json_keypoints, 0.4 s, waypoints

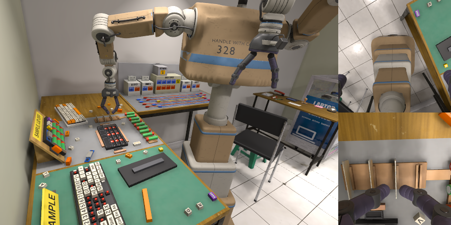R -164 -578 52, 0 0 -100, -36 93 0, 12, tips 0 -14 146, 0 14 146. L 283 -26 380, 0 0 -100, 0 -100 0, 126, tips 0 75 146, 0 -74 147. Base. Camera 827 -379 482, -91 14 -38, 10 99 11
{"right": {"points": [-164.0, -577.3, 172.5, -158.3, -592.2, 52.5, -169.8, -562.8, 52.4], "thumb": [0.0, -14.4, 145.6], "index": [0.0, 13.7, 146.4]}, "left": {"points": [282.9, -26.4, 499.9, 282.6, -99.3, 379.8, 282.6, 46.8, 380.0], "thumb": [0.0, 74.6, 146.0], "index": [0.0, -74.0, 146.6]}, "base": [0.0, 0.0, 0.000]}

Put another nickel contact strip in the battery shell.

{"right": {"points": [-169.2, -577.5, 167.9, -162.5, -591.9, 47.9, -176.1, -563.3, 48.0], "thumb": [0.0, -14.5, 145.6], "index": [0.0, 13.8, 146.4]}, "left": {"points": [283.1, -26.4, 500.0, 283.0, -99.4, 379.9, 283.0, 46.7, 380.0]}}
